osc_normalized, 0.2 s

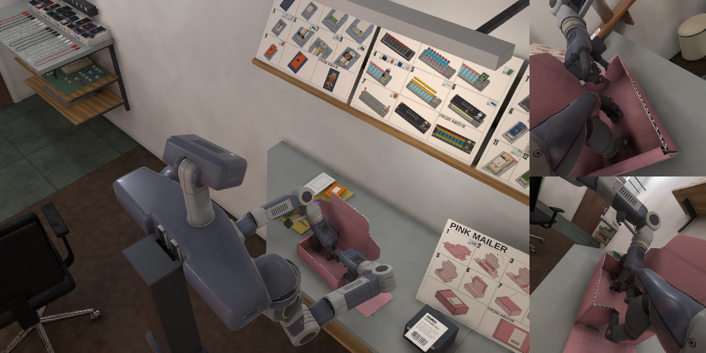R 494 -53 50, 6 37 -93, 15 91 38, 29, tips 16 16 107, 16 78 108, 6 44 74, -9 40 65, -21 39 59. L 518 58 17, 5 0 -100, -7 100 -1, 31, tips 16 -22 124, 24 -70 125, 6 -67 124, -10 -43 57, -21 -41 52. Base. Camera -369 -809 1545, 44 59 -68, 78 -63 -5

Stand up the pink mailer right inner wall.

[0.034, -0.276, 0.140, -0.055, 0.009, -0.141, 0.40, 0.000, 0.000, 0.000, 0.000, 0.000, 0.000, 0.000, 0.000, 0.000, 0.000, 0.000, 0.000, 0.000, 0.000, 0.000, 0.000, 0.000, 0.000, 0.000, 0.000, 0.000, 0.66, -0.004, 0.006, 0.000, 0.000, 0.000, 0.000, 0.000, 0.000, 0.000, 0.000, 0.000, 0.000, 0.000, 0.000, 0.000, 0.000, 0.000, 0.000]
